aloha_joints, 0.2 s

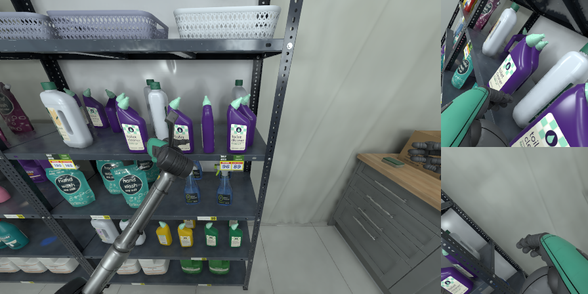R joints -7 32 66 134 89 -81 63, 332 -391 149, 55 80 -25, 82 -57 0, 96, tips 16 -17 120, 21 111 122, 4 112 123, -13 112 119, -27 105 101. L joints 31 13 -28 116 -37 -89 124, 573 188 75, 96 -11 -27, -12 -99 -1, 96, tips 15 15 122, 21 -108 123, 4 -109 124, -13 -110 120, -28 -107 101. Torso joints 430. Base. Camera 93 1 299, 89 1 -46, 1 -100 0
[0.538, 0.225, -0.485, 2.032, -0.648, -1.552, 2.170, 1.00, 0.015, 0.015, 0.122, 0.021, -0.108, 0.123, 0.004, -0.109, 0.124, -0.013, -0.110, 0.120, -0.028, -0.107, 0.101, -0.130, 0.554, 1.149, 2.334, 1.549, -1.411, 1.096, 1.00, 0.016, -0.017, 0.120, 0.021, 0.111, 0.122, 0.004, 0.112, 0.123, -0.013, 0.112, 0.119, -0.027, 0.105, 0.101, 0.430, 0.000, 0.000, 0.000]

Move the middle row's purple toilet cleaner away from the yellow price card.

[0.587, 0.203, -0.532, 1.971, -0.690, -1.598, 2.212, 1.00, 0.015, 0.014, 0.122, 0.021, -0.108, 0.123, 0.004, -0.109, 0.124, -0.013, -0.110, 0.121, -0.029, -0.107, 0.101, -0.131, 0.553, 1.147, 2.331, 1.548, -1.410, 1.093, 1.00, 0.015, -0.017, 0.120, 0.021, 0.110, 0.122, 0.004, 0.111, 0.123, -0.013, 0.111, 0.119, -0.028, 0.108, 0.100, 0.430, 0.000, 0.000, 0.000]
